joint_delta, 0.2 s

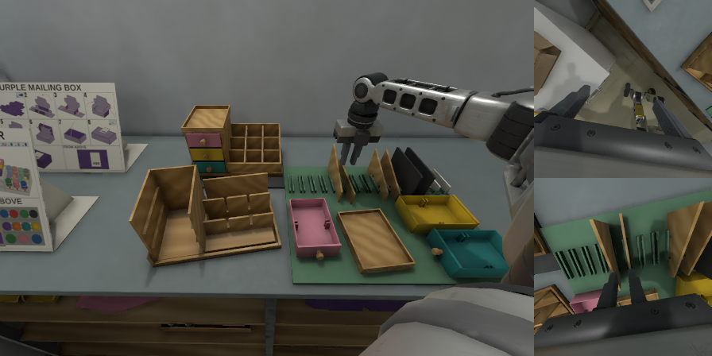R joints 77 72 -82 73 88 -85 29, 448 -508 957, 0 1 -100, -46 -89 -1, 19. L joints 105 67 -80 102 102 -112 38, 401 339 1158, 0 0 -100, 0 -100 0, 110. Torso joints 462. Base. Head -30 41. Camera 113 -42 1343, 65 -37 -66, -49 -87 0

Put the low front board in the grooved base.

R478491496466496529495500 B500500500
